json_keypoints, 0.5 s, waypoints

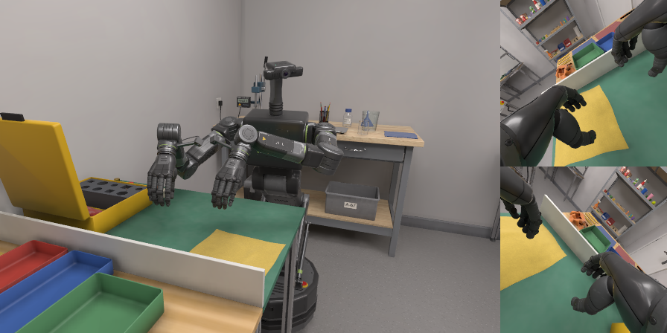R 693 -197 922, 9 4 -99, 95 30 10, 56, tips 15 13 124, 21 83 125, 4 84 125, -12 84 122, -28 86 109. L 645 -39 918, 9 -12 -99, -100 0 -9, 55, tips 15 -13 124, 21 -82 125, 4 -85 125, -12 -84 122, -27 -83 111. Base. Camera 1500 306 1307, -92 -27 -29, -29 96 2
{"right": {"points": [682.1, -202.0, 1041.8, 657.1, -208.3, 918.6, 729.1, -185.6, 926.2], "thumb": [15.1, 12.8, 124.3], "index": [20.9, 83.1, 125.3], "middle": [3.9, 84.3, 125.2], "ring": [-12.4, 84.4, 121.5], "little": [-27.7, 86.2, 109.1]}, "left": {"points": [634.3, -24.6, 1037.0, 608.1, -39.4, 915.0, 682.7, -39.3, 922.0], "thumb": [15.2, -13.3, 124.3], "index": [21.1, -81.9, 125.2], "middle": [3.8, -84.6, 125.2], "ring": [-12.3, -84.2, 121.7], "little": [-26.6, -82.8, 110.9]}, "base": [0.0, 0.0, 0.000]}

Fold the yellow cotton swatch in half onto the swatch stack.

{"right": {"points": [708.4, -92.0, 974.0, 674.6, -86.1, 852.5, 752.8, -80.6, 856.4], "thumb": [15.1, 9.8, 124.3], "index": [20.9, 83.4, 125.5], "middle": [3.9, 84.1, 125.4], "ring": [-12.5, 84.2, 121.5]}, "left": {"points": [724.7, 90.8, 974.5, 690.4, 90.6, 853.1, 765.7, 71.8, 856.7], "thumb": [14.9, -9.6, 124.4], "index": [21.1, -82.6, 125.1], "middle": [3.8, -83.4, 125.4], "ring": [-12.4, -83.9, 121.7], "little": [-27.5, -86.2, 108.8]}, "base": [0.1, -0.1, 0.000]}
